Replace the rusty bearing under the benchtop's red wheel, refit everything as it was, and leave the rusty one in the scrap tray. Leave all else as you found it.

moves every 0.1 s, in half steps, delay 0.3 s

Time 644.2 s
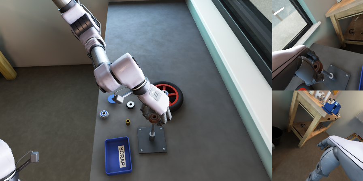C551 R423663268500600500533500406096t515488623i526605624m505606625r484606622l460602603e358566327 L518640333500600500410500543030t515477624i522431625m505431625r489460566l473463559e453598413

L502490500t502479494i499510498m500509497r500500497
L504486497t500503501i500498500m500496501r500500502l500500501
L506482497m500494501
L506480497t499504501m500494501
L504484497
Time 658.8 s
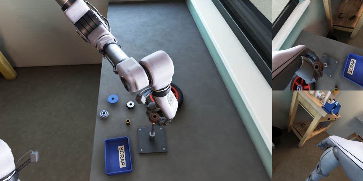C551 R423663269500600500533500406096t515488623i526605624m505606625r484606622l460602603e358566327 L517636333460590519419456538022t514468623i523430626m505432626r488457555l472460551e464587397

L509478492499494496500
L509478492499486496500
L509478492499478496500
L511476492501470494500
L511476492503466493500
L511476492503466493500
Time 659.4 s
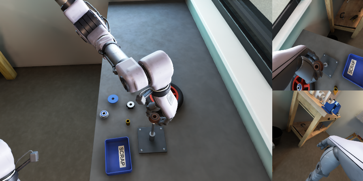C551 R423663269500600500533500406096t515488623i526605624m505606625r484606622l460602603e358566327 L517636333460590517417456534022t514468623i523429626m505432626r488457555l472460551e464587396

L511476492501472496500
L511476492501476496500
L511476492501484496500
L511478492499490496500
hold
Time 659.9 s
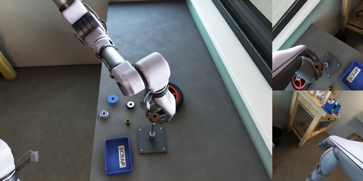C551 R423663269500600500533500406096t515488623i526605624m505606625r484606622l460602603e358566327 L517636333459591509410458510022t514468623i523429626m505432626r488457555l472460551e462588394

hold
L511474492
L511470492
L511468492
L511466492
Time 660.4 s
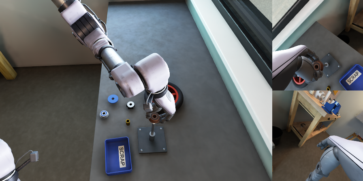C551 R423663269500600500533500406096t515488623i526605624m505606625r484606622l460602603e358566327 L517636333459591506409458502022t514468623i523430626m505432626r488457555l472460551e462588393

L511466494
L506480499
L495502505
hold
hold
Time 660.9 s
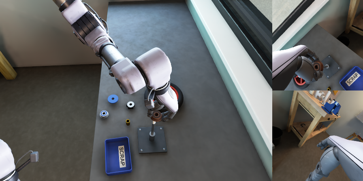C551 R424663268500600500533500406096t515488623i526605624m505606625r484606622l460602603e358566327 L519630331460592505408460502021t514469623i522431625m505433625r488457555l472460551e463587393

hold
hold
hold
L500500502
L498502502
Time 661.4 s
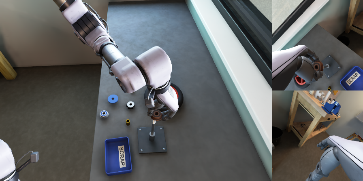C551 R423663268500600500533500406096t515488623i526605624m505606625r484606622l460602603e358566327 L518630332460591505409460502021t514469623i522431625m505433625r488457555l472460551e463587393

hold
L500500500
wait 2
L500486500t505471488i499518495m500515494
L498474498502502500500t504474490i499516496m500514495
L488476492501506496500t504477491i499515496m500513495
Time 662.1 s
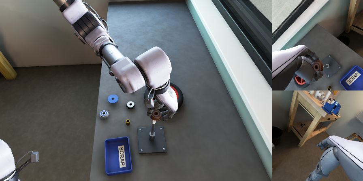C551 R423663268500600500533500406096t515488623i526605624m505606625r484606622l460602603e358566327 L518631332460591505409460502021t514469623i522431625m505433625r488457555l472460551e463587393

L471492487501512492500t503478491m500512495
L450514478500522488500t503479492i499514497m500511496
L436528470499528484500t503480493
L427536466497532480500i499513497m500510496
L425538466497532480500
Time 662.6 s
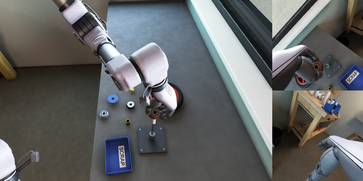C551 R423663268500600500533500406096t515488623i526605624m505606625r484606622l460602603e358566327 L514628330464593508407463507022t514470623i522431625m505433625r488457555l472460551e459590393

L426540468495532481500t502481494i499512497m500509497
L427542468495532481500
L430556469493532481500
L437572474493528485500
L452588480494522489500
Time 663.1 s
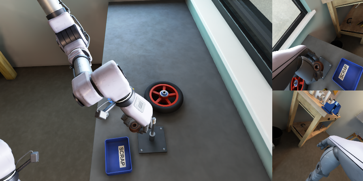C551 R423663268500600500533500406096t515488623i526605624m505606625r484606622l460602603e358566327 L499636323481597513408478532022t515470623i522431626m505434625r488457555l472460551e443599393

L467600485495514493500
L481608493495508495500
L489608498
L498594500
L502572500
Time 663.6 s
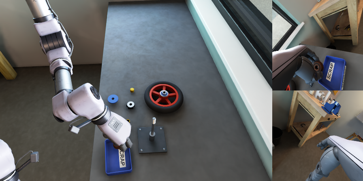C551 R423663268500600500533500406096t515488623i526605624m505606625r484606622l460602603e358566327 L485655316497599511415491552023t514470623i522432625m505434625r488457555l472460551e426604395

L504544499
L502526500500500500500t502485495i499508498m500506498
L502510500t501495499i500503500m500502500
Lt500501500i500499500m500499500
hold
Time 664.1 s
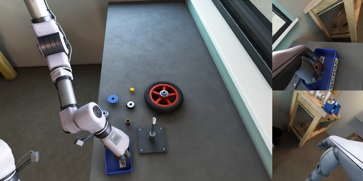C551 R423663268500600500533500406096t515488623i526605624m505606625r484606622l460602603e358566327 L483677316498599510416493554023t514470623i522432625m505434625r488457555l472460551e425603392

Li500499500
Lt500500499i500498500m500499500
Lt500502500i500496500m500497500
Lt500508500i501492500m500492500r500501503l500501502
Lt501512501i501489500m500489500r500501505l500501504
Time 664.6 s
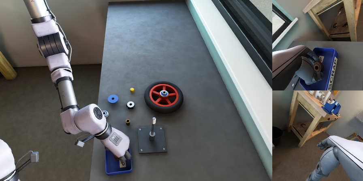C551 R423663268500600500533500406096t515488623i526605624m505606625r484606622l460602603e358566327 L484678316498600510416493554026t514473624i522431625m505432625r488457555l472460551e426603392

Lt501509501i501489500m500489500r500501505l500501504
Lt501504500m500492499r500501506l500501505
Li501495500m500496499r500501505l500501504
Lr500501504l500501504
Li500498500m500500501
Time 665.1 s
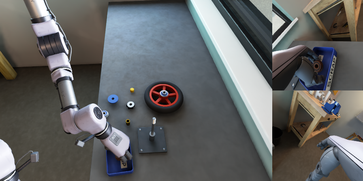C551 R423663268500600500533500406096t515488623i526605624m505606625r484606622l460602603e358566327 L484678316498600510416493554048t515484624i523420625m505420625r488458561l473461555e426603392

Li500499500m500501500
Li500500501m500502500r500500501
Li500501500m500503500
Li500501500m500503500
Li500501500
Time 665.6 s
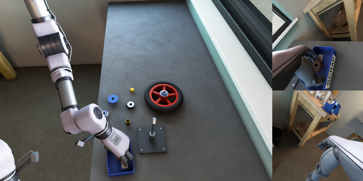C551 R423663268500600500533500406096t515488623i526605624m505606625r484606622l460602603e358566327 L484678316498600510416493554050t515484624i524418625m505419625r489460565l473462560e426603392

Li500502500
hold
L501500496498500498500i500503500
L502498489495500497500
L504488487491500497500i500502500
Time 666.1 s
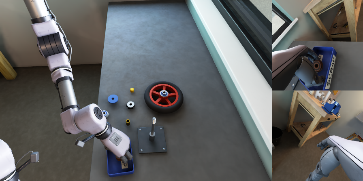C551 R423663268500600500533500406096t515488623i526605624m505606625r484606622l460602603e358566327 L484678316498600510416493554048t515484624i524419625m505422625r489460566l473462560e426603392

L508476490486500498500
L510462496487500498500
L506450499492500499500
L496448513
L486456535500498500500t500501500i500499500m500499500
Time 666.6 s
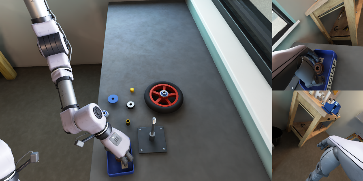C551 R423663268500600500533500406096t515488623i526605624m505606625r484606622l460602603e358566327 L485675314500600502416499554046t515484624i523422625m505422625r489460566l473462560e426604395

L475474565502494500500t500502500
L464490585500492500500
L460500598500494500500i500499500
L459506602500494502500
L459508602500492502500
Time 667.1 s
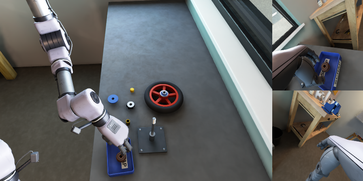C551 R423663268500600500533500406096t515488623i526605624m505606625r484606622l460602603e358566327 L483664320500600500415500553048t515484624i523422625m505421625r489460566l473462560e422606404

L460510600500492500500
L460512598500492500500
L462514596500494500500
L467516579502494500500
L479520552
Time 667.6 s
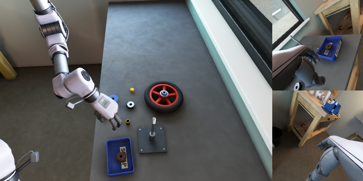C551 R423663268500600500533500406096t515488623i526605624m505606625r484606622l460602603e358566327 L472665346500600500412500547049t515485624i523421625m505421625r489460566l473462560e413607430

L490516522
L497508509
L498504502
hold
hold
